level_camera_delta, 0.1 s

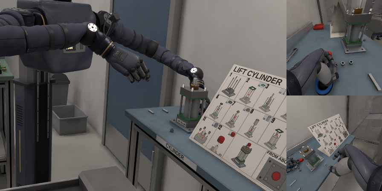R 16 222 1054, 48 71 52, 73 0 -68, 12, tips 15 28 125, 15 66 126, 6 43 74, -10 40 66, -21 39 59. L 253 427 1336, -39 82 -41, -63 9 77, 2, tips 17 -34 106, 18 -57 108, 6 -44 67, -10 -41 60, -21 -40 54. Base. Camera 427, 2 26 97, 100 -9 0

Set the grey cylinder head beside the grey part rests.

R500500500500500500499t500500500i500501500m500500500r500500500l500500500 L501503501499500501499t500497499i500503498m500500500r500500500l500500499 B500500500
